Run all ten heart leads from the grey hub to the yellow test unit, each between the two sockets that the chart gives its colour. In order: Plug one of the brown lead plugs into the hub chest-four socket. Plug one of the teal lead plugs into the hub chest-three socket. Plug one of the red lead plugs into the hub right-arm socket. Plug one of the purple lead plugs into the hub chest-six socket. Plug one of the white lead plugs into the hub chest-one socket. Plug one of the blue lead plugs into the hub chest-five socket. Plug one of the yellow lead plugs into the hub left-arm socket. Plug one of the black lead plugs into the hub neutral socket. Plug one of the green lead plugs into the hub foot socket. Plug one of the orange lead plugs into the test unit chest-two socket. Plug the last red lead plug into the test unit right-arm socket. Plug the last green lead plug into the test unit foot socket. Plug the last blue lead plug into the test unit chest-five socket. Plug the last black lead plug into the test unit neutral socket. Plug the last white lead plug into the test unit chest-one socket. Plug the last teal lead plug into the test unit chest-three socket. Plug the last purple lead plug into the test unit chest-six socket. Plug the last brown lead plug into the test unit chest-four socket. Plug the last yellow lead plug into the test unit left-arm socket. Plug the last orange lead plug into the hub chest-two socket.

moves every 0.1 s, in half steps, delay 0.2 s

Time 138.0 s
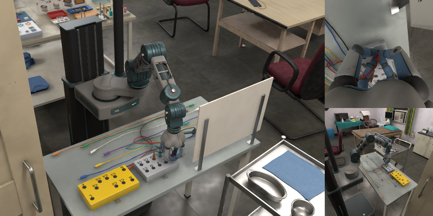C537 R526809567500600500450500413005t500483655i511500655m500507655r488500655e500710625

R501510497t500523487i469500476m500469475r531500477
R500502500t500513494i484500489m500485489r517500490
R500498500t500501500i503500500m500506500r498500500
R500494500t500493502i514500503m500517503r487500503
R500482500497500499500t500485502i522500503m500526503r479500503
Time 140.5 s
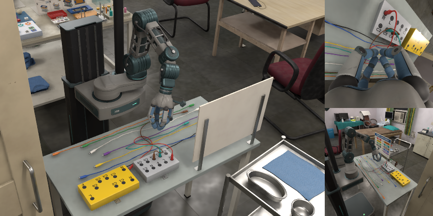C537 R508790600482591462406473480009t500487658i515500658m500515658r485500658e489693675

R472566539486544518500i493500499m500494499r507500499e567538474
R478568521491532514500t500503498i496500498m500497498r504500498e561538468
R487560509495518510500t500507496i491500495m500492496r509500495e544536476
R491534504i491500495r510500495e524522484
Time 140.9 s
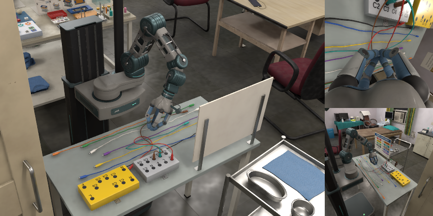C537 R502801609459584464409462516003t500490659i512500659m500512659r488500659e500699672

R496512501i491500496
Rr509500496
Ri492500496r508500496
Rt500506497
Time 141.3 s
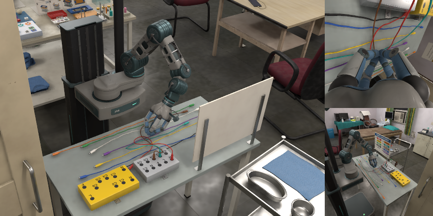C537 R499809611452581466412458524002t500490659i511500659m500511658r489500659e506704669

R496514495
R488540490
R485554489
R489544494i493500496
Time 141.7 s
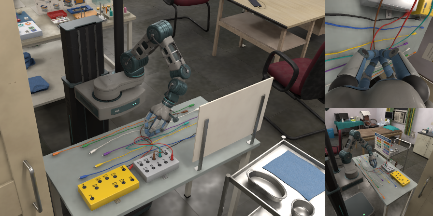C537 R499811610452581466412458524002t500490659i511500659m500511658r489500659e506704668

R504526505t500505497r507500496
R522510517t500510495i485500492m500486493r515500492
R535502525t500522486i469500478m500470479r531500478
R539502528t500531477i456500463m500457464r543500463
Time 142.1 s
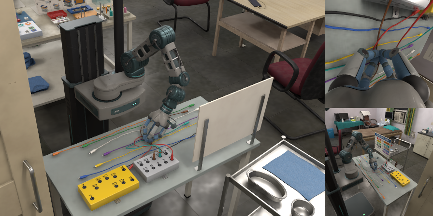C537 R498819610452581466412458524002t500490658i511500659m500511658r490500658e510708663

R538502526t500532476i456500461m500457462r544500461
R536500527t500529479i459500465m500460466r542500465
R538500526t500530479i458500464m500459465r543500464
R538500526i458500465m500460466r542500465
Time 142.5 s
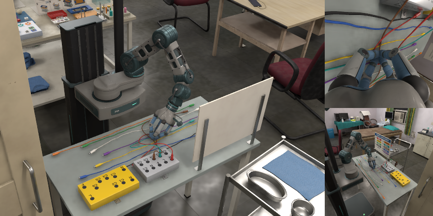C537 R506819615452581466412458524000t500492657i509500658m500509657r491500658e513709667

R536500527t500525484i465500473m500466474r536500473
R536500527t500520488i472500481m500474482r528500481
R536500527t500517491i476500485m500478486r524500485
R535502525
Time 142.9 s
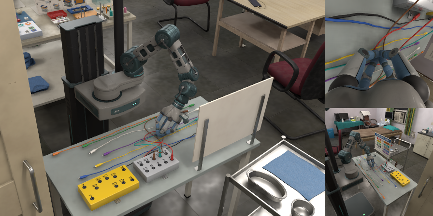C537 R513819621452581466412458524000t500492658i509500658m500509657r491500658e516711671

R535502525
R536502527t500520488i471500481m500473482r529500481
R538502526t500523485i467500476m500469477r533500476
R538502526t500526482i463500472m500465473r537500472
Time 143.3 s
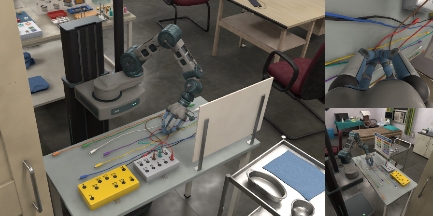C537 R521819626452581466412458524000t500491658i510500658m500509658r490500658e519712675

R527494520t500522485i467500476m500469477r533500476
R509480507t500508493i485500488m500486489r515500488
R499460498t500490498i506500497m500507498r494500497
R500442500t500485500i514500499m500515500r486500499
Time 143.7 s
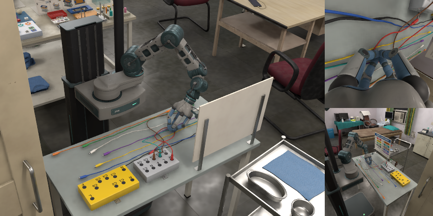C537 R527818631452581466412458524000t500492658i510500658m500509658r490500658e522714679

R503446503i513500501
hold
R499494498
hold
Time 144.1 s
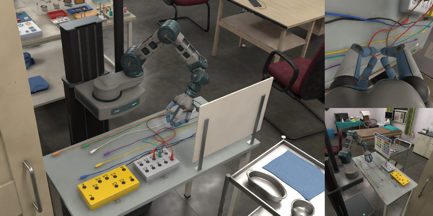C537 R528808631453581466412459524025t500477657i522500657m500522657r479500657e518709680

hold
R500490500505490496500t500505500i495500500m500495500r504500500
R499480496510476492500
R496474491515462490500t500506500i495500500m500495500r504500500
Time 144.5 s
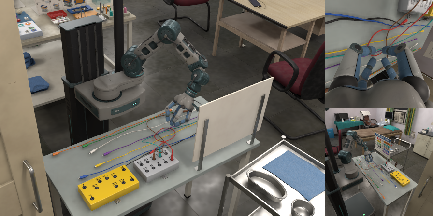C537 R528808631453581466412458523029t500476658i524500658m500524657r476500657e518709680

R497474486517452489500t500504500i495500500m500495500r504500500
R499480481517448489500t500502499i497500499m500497499r503500499
R498486477515448490500t500508496i488500494m500488494r512500495
R499492475511448489500t500503499i496500499m500496499r503500499
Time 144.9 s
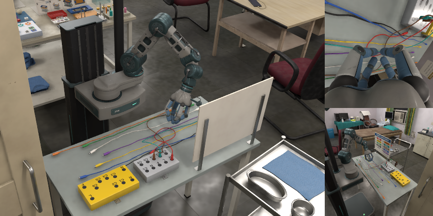C537 R528803628469588464407464492016t500483658i517500658m500518657r481500657e507701682

R498496473507446491500t500506497i491500496m500492496r508500496
R498498473505446492500t500508496i488500493m500488494r511500494e454486503
R498502473502446493500t500497502i504500502m500504502r497500502
R499504475500444494500m500505503
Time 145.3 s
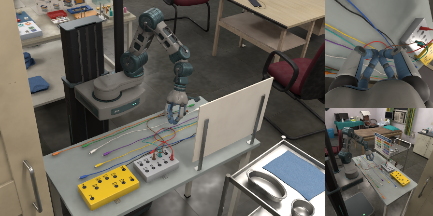C537 R528802623490592462415472455004t500488655i511500655m500511655r488500654e496695682

R499508475496444495500r496500503
R498510473494446496500
R499512475490446495500t500499500r499500501
R499514475488446496500e488504485
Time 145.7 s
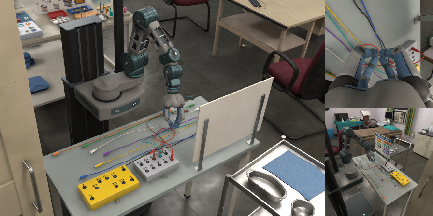C537 R528803618509592461439474425011t500485657i515500657m500515657r485500657e489693681

R499518475487448499500e493508481
R498522479487460499500e495512476
R499524481491474499500e499516475
R500516489496486500500e499512485
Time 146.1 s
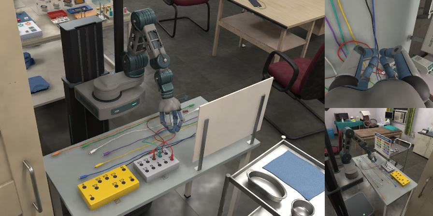C537 R529806612525588459470467411012t500484657i516500657m500516657r484500658e487693678

hold
hold
hold
R500524500
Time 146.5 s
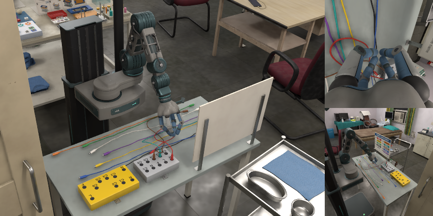C537 R529809611529587459478465409012t500484657i516500657m500516657r484500658e486696675

R500548500
R500548500
R500532500
R498518501
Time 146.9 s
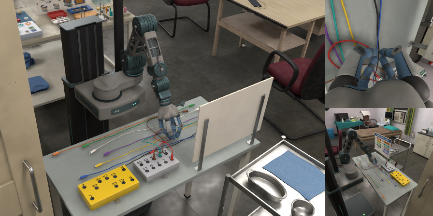C537 R529815610529587459478465409012t500484657i516500657m500516657r484500658e489697671

R501512502
R513506512
R526502524
R536502531
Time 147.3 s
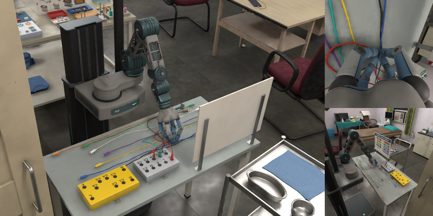C537 R529819611529586459477464409012t500484657i516500657m500516657r485500657e491699667

R536502533
R536502531r498500501
R536502531
R536502533
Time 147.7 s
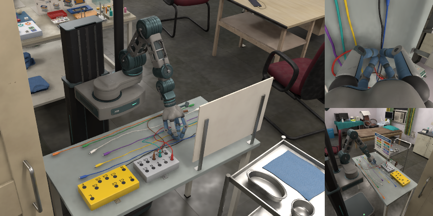C537 R536819616529586459477464409012t500484657i516500657m500516657r485500657e494700671

R534502534r497500501
R534502534t500499501
R536502531
R536502533
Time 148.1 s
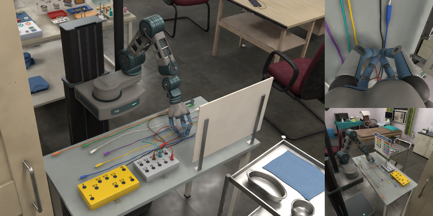C537 R543819623529586459477464409012t500484657i516500657m500516657r485500657e497700675

R536502533t500499500r497500501
R534504534
R536504533
R536502533
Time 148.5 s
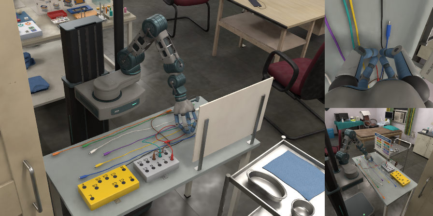C537 R550818629529586459477464409012t500484657i516500657m500516657r484500657e500701679

R534500532r497500502
R522488519e498502518
R510472509t500494500i507500500m500507500r491500502e479492519
R501450502t500492500i508500500m500509500r491500500
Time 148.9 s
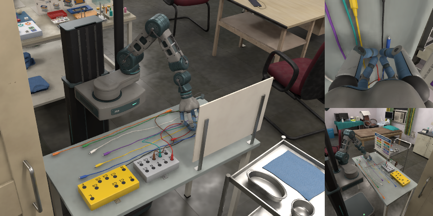C537 R557818635529587459478464409013t500484657i516500657m500516657r483500657e503703683

R500440500i507500500m500507500r495500499
R500458500
hold
hold
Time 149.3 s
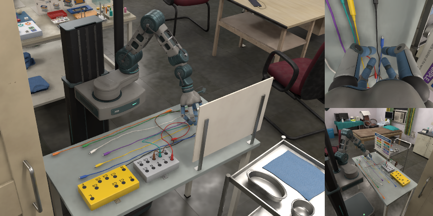C537 R557808635529586459478465409028t500476657i523500657m500523657r475500658e498700687

hold
R497482499502514499500t500505500i495500500m500495500r505500500
R492464497505528496500
R483452494507540495500t500505500m500495500r506500500
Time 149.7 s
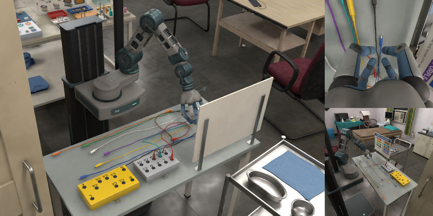C537 R557807635528587459477465409029t500476657i524500657m500524657r476500658e497699688

R470454490507548495500t500505500i495500500m500495500r506500500
R463466487506554498500t500505500i495500500m500495500r506500500
R457478484506554498500t500505500i495500500m500495500r506500500
R455490483504554499500t500505500i495500500m500495500r506500500
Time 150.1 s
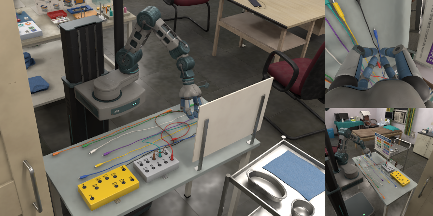C537 R552798634519588456449470419015t500483658i518500657m500517657r483500658e493697691

R452496482500556500500t500505500i495500500m500495500r506500500
R454502486499556503500t500505500i495500500m500495500r506500500
R456506487500554504500t500506500i495500500m500494500r506500499
R457510484498554507500t500506499i494500499m500493499
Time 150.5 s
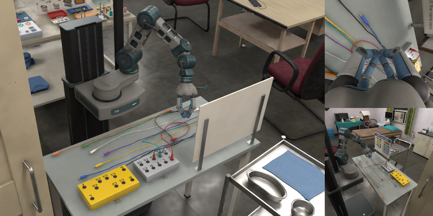C537 R542796630501589454421472445005t500488658i513500658m500512658r488500659e493696691

R457514484497554508500t500505497i494500497m500494497r508500496
R458518486495552510500t500507496i491500495m500491495r511500495
R456522487494552511500i491500496
R456530485492552512500t500507497
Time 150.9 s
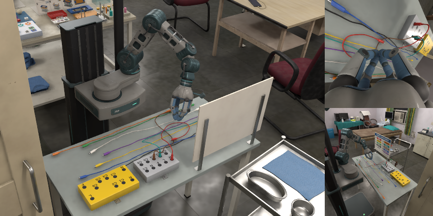C537 R533798628479587456408468479002t500489659i511500659m500511659r489500659e500699688

R460536485490550512500m500492496
R471540492492536512500t500506497i492500496r509500495e547544478
R483542500494522507500
R491528504
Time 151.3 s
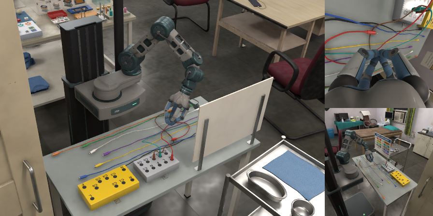C537 R523805625457582463410460515002t500490659i511500659m500511659r490500659e510706682

Ri493500496
Rr509500496
Rm500493496
Rt500505497r508500496
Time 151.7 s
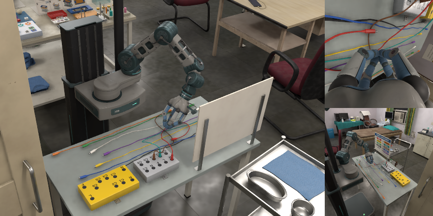C537 R522809625453581464412459522002t500490659i511500659m500511659r489500659e514711680

hold
R506514504
R514540509
R517552511
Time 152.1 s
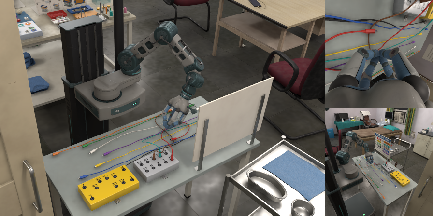C537 R522809625454581464411459522002t500489658i511500658m500511659r489500659e514710680

R509544507t500505497i494500496
R492526497
R476510481r507500496
R464504473t500504497i494500497m500494496
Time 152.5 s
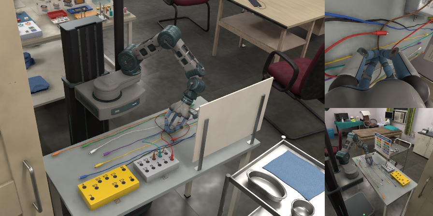C537 R524819627453581464412458521002t500489658i511500658m500511658r490500659e519715680

R460504468t500515491i478500487m500478486r523500486
R460502468t500526483i463500472m500463471r537500471
R460502468t500531477i457500462m500456461r545500460
R458502469t500531478m500457462
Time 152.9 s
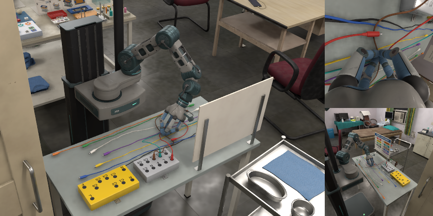C537 R518819622454581464411459521001t500490657i510500657m500510657r491500658e516714677

R459500471i458500463r544500461
R461500470
R463500469
R461500470t500531478i457500463m500457463r545500461
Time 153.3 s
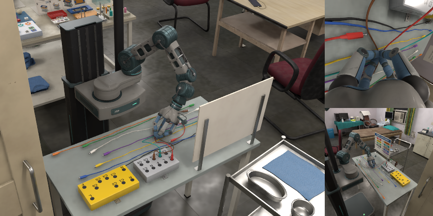C537 R509819616454581464411459521000t500491657i509500657m500509657r492500658e513712672

R461500470
R461500470
R463502469m500457462r545500460
R463502469e482500481
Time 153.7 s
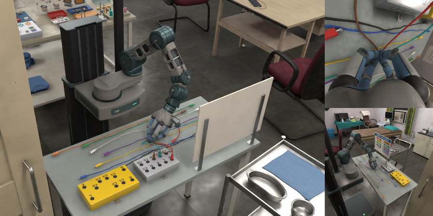C537 R501819610454581464411459521000t500491657i509500657m500509657r492500658e510711668

R461502470
R461502470
R463502469
R463500469
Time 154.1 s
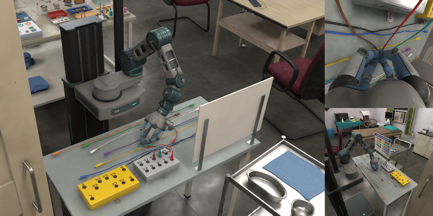C537 R493819604454581464411459521000t500491657i509500657m500509658r492500658e506710663

R461500470
R470494477t500528480i461500467m500461467r541500465
R489480494t500512491i480500484m500480484r521500483
R500460500t500492498i505500497m500505497r495500496
